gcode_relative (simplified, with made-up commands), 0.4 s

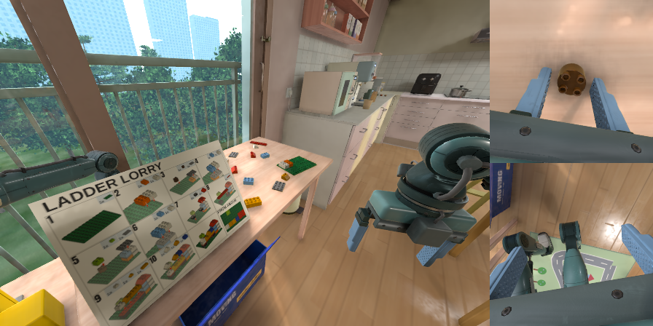R 366 -198 168, 0 0 -100, 0 -100 0, 110. L 432 535 24, 0 1 -100, 73 -69 -1, 46. Base. Head 14 29. Camera 118 21 465, 85 20 -49, 23 -97 0

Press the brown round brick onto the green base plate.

T2 G91 G1 X0.1 Y0.0 Z-5.6
